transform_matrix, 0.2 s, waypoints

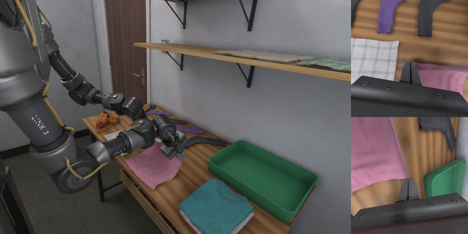R 555 -113 96, 49 10 -86, 84 18 50, 2. L 512 103 98, 50 10 -86, 6 -100 -8, 2. Base. Camera 183 -663 585, 47 78 -41, 87 -49 5
right matrix: -0.212 0.845 0.492 0.555 0.977 0.184 0.104 -0.113 -0.003 0.503 -0.864 0.096; gripper: 0.002
left matrix: 0.866 0.060 0.496 0.512 0.013 -0.995 0.098 0.103 0.499 -0.078 -0.863 0.098; gripper: 0.002
base: 0.000 0.000 0.000

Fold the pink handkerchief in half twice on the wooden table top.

right matrix: -0.210 0.844 0.493 0.531 0.978 0.182 0.105 -0.116 -0.001 0.504 -0.863 0.100; gripper: 0.001
left matrix: 0.868 0.054 0.493 0.488 0.007 -0.995 0.097 0.101 0.496 -0.081 -0.864 0.102; gripper: 0.000
